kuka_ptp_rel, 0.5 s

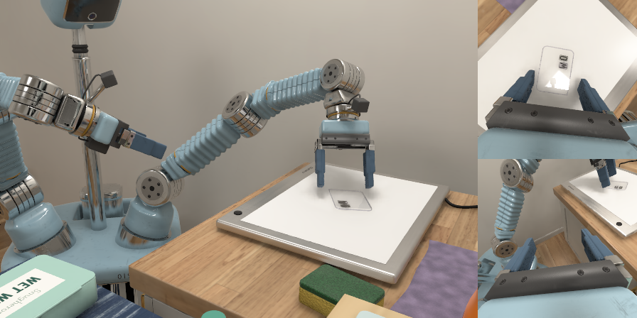R joints -36 36 -3 62 45 82 98, 435 185 121, -35 80 -49, 91 41 0, 90. L joints 62 28 58 45 -26 85 141, 532 570 52, 50 -12 -86, -24 -97 0, 86. Torso joints 212. Camera 1298 209 365, -93 18 -31, 18 98 0

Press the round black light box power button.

R: PTP_REL {A1 -0.02, A2 0.04, A3 0.00, A4 -0.06, A5 -0.01, A6 0.00, A7 0.03}
L: PTP_REL {A1 -10.22, A2 -3.22, A3 -1.43, A4 3.03, A5 -0.69, A6 4.02, A7 3.14}
L: GRIP(25.8)
